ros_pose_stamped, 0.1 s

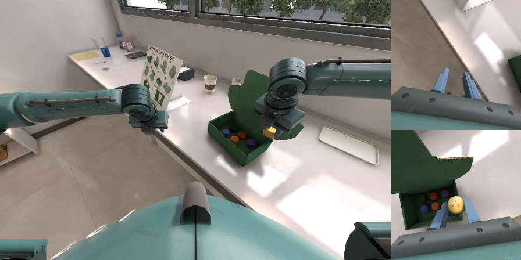R 413 -252 1015, 22 -33 -92, -84 -55 0, 36. L 464 151 964, 43 6 -90, 2 -100 -5, 34. Base. Head 0 46. Camera 110 0 1324, 70 0 -72, 0 -100 0
right_pose: {position: {x: 0.4129, y: -0.2517, z: 1.0154}, orientation: {x: 0.862, y: -0.466, z: 0.178, w: 0.095}}
right_gripper: {position: 0.0363}
left_pose: {position: {x: 0.4638, y: 0.1508, z: 0.9640}, orientation: {x: -0.975, y: -0.006, z: -0.221, w: 0.028}}
left_gripper: {position: 0.0341}
base: {forward: 0.0000, left: 0.0000, turn_left: 0.000}
head: {pan: 0.001, tilt: 0.800}

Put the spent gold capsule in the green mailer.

right_pose: {position: {x: 0.4458, y: -0.2238, z: 0.9845}, orientation: {x: 0.862, y: -0.464, z: 0.179, w: 0.091}}
right_gripper: {position: 0.0277}
left_pose: {position: {x: 0.4637, y: 0.1508, z: 0.9640}, orientation: {x: -0.975, y: -0.006, z: -0.221, w: 0.028}}
base: {forward: 0.0001, left: 0.0001, turn_left: 0.000}
